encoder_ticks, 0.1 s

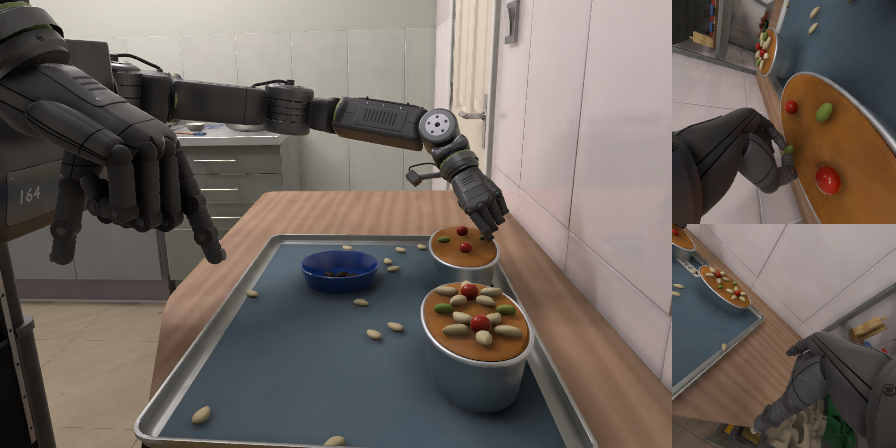R joints 117 88 -96 132 82 -75 39, 419 -309 1166, 0 0 -100, 99 13 0, 61, tips 12 -11 103, 13 89 104, 5 36 62, -8 33 55, -18 33 50. L joints 80 42 -87 57 118 -48 -90, 687 266 999, 46 8 -88, -16 99 0, 1, tips 15 -28 90, 15 -47 92, 5 -36 56, -8 -35 50, -18 -34 46. Torso joints 785. Base. Camera 607 -600 1273, -19 94 -28, 98 19 -2
3381,3050,956,3553,2983,1190,2490,61,12,-11,103,13,89,104,5,36,62,-8,33,55,-18,33,50,2956,2532,1057,2700,3393,1507,1023,1,15,-28,90,15,-47,92,5,-36,56,-8,-35,50,-18,-34,46,785,0,0,2048

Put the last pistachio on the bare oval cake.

3381,3050,956,3553,2983,1190,2490,61,12,-10,104,13,89,104,5,36,62,-8,33,55,-18,33,49,2945,2529,1058,2697,3391,1517,1022,0,15,-28,90,15,-46,92,5,-36,57,-8,-35,50,-18,-34,45,785,0,0,2048
